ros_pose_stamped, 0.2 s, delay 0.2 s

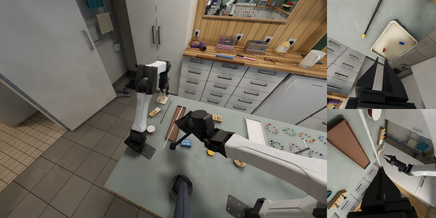R 228 152 151, 53 72 -44, -27 64 72, 2. L 500 385 53, 22 8 -97, -53 84 -5, 18. Camera -93 40 643, 56 34 -75, 51 -86 0
right_pose: {position: {x: 0.2277, y: 0.1525, z: 0.1507}, orientation: {x: -0.001, y: 0.849, z: 0.425, w: 0.314}}
right_gripper: {position: 0.0025}
left_pose: {position: {x: 0.4999, y: 0.3846, z: 0.0527}, orientation: {x: -0.279, y: 0.953, z: 0.007, w: 0.116}}
left_gripper: {position: 0.0179}

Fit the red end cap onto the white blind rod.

right_pose: {position: {x: 0.2278, y: 0.1524, z: 0.1508}, orientation: {x: -0.002, y: 0.849, z: 0.425, w: 0.313}}
right_gripper: {position: 0.0000}
left_pose: {position: {x: 0.4981, y: 0.3871, z: 0.0357}, orientation: {x: -0.284, y: 0.952, z: 0.007, w: 0.113}}
